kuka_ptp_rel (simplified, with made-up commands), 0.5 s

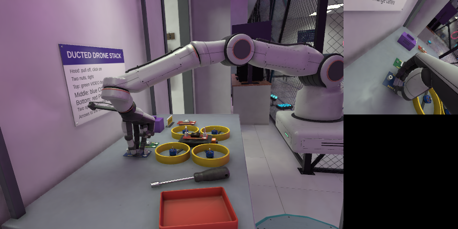R joints -26 68 40 -67 108 88, 757 192 888, 1 1 -100, 0 -100 -1, 26, tips 21 40 177, 34 87 178, 9 87 178, -15 61 79, -31 59 72. Torso joints 562. Base. Camera 383 887 1215, 28 -93 -25, -96 -27 -8

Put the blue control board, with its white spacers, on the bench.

PTP_REL {A1 0.02, A2 0.43, A3 -0.17, A4 0.14, A5 -0.31, A6 0.26}
GRIP(11.4)
SET_thumb({thumb_x -0.7, thumb_y -5.7, thumb_z 2.9})
SET_index({index_x 0.3, index_y 2.1, index_z 1.8})
SET_middle({middle_x 0.3, middle_y 2.5, middle_z 1.1})
